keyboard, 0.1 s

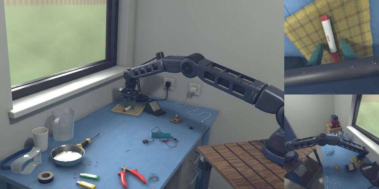R -41 734 1872, 0 100 0, -88 0 47, 45. Camera 1506, 2 32 95, 100 -6 0

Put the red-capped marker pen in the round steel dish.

> x40
